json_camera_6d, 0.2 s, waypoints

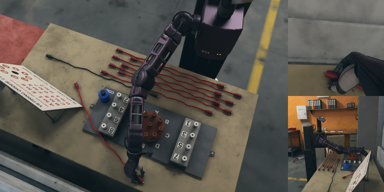R -20 365 1115, 43 70 58, -68 66 -30, 16, tips 12 19 104, 12 59 105, 6 36 62, -8 34 55, -18 33 50. Base. Camera 1178, -1 -41 -91
{"arm": {"position": [-0.020, 0.365, 1.115], "rotation": [0.592, 0.267, -0.761, -0.685, 0.664, -0.299], "gripper": 0.016, "thumb": [0.012, 0.019, 0.104], "index": [0.012, 0.059, 0.105], "middle": [0.006, 0.036, 0.062], "ring": [-0.008, 0.034, 0.055], "little": [-0.018, 0.033, 0.050]}, "base": [0.000, 0.000, 0.000]}

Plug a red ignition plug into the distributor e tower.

{"arm": {"position": [-0.020, 0.365, 1.115], "rotation": [0.591, 0.268, -0.761, -0.686, 0.664, -0.300], "gripper": 0.014, "thumb": [0.012, 0.022, 0.104], "index": [0.012, 0.057, 0.105], "middle": [0.005, 0.036, 0.063], "ring": [-0.008, 0.034, 0.055], "little": [-0.018, 0.033, 0.049]}, "base": [0.000, 0.000, 0.000]}
